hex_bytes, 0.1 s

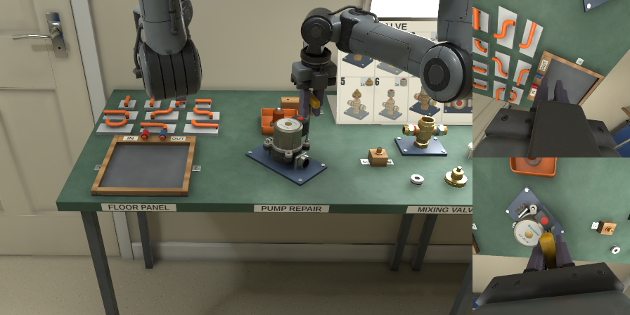R 181 547 1005, 0 100 1, 97 0 25, 21. L -142 534 1068, 0 100 0, 20 0 -98, 16. Base. Camera 701, 0 56 83, 100 0 0

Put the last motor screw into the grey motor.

8008008007FE800AB0D79800800800800800800D36800800800
